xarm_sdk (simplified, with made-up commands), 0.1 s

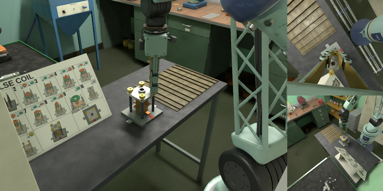R 492 -271 151, 0 0 -100, -57 82 0, 24. Base. Camera 57 509 693, 44 -71 -55, -85 -53 0
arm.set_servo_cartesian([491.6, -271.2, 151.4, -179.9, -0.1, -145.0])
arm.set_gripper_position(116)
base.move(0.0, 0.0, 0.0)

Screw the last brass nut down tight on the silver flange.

arm.set_servo_cartesian([491.6, -271.4, 151.4, -179.9, -0.2, -146.5])
arm.set_gripper_position(170)
base.move(-0.1, -0.1, 0.0)
